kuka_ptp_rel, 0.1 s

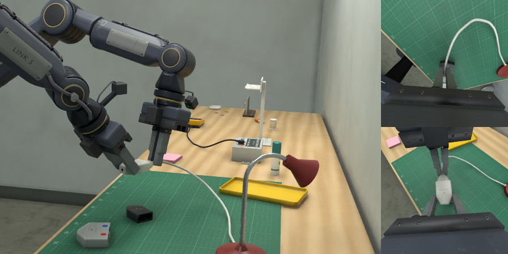R joints 12 28 24 114 -24 13 -21, 510 -80 118, 45 45 -77, 70 -71 -1, 39. L joints -21 61 -2 51 -3 81 69, 570 -19 116, -18 -19 -96, 72 -69 0, 7. Torso joints 518. Camera 605 -1149 422, 3 98 -20, 100 -3 4

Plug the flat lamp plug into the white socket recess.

R: GRIP(29.3)
L: PTP_REL {A1 -0.22, A2 -0.07, A3 -0.15, A4 0.08, A5 -0.18, A6 -0.03, A7 0.16}
L: GRIP(46.9)
